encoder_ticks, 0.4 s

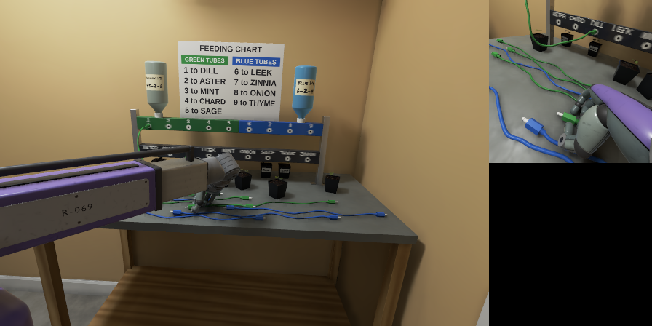R joints 16 87 115 41 -83 -45, 645 -27 -3, -30 32 -90, 82 57 -7, 4, tips 17 31 104, 18 63 104, 6 36 87, -8 31 78, -18 32 70. Torso joints 570. Base. Camera -4 -509 402, 87 40 -28, 42 -91 3
2233,3038,115,2511,1100,1539,4,17,31,104,18,63,104,6,36,87,-8,31,78,-18,32,70,570,0,0,2048

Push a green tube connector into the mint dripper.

2233,3037,115,2510,1100,1539,0,17,35,104,19,59,104,6,36,86,-8,31,77,-18,32,70,570,0,0,2048
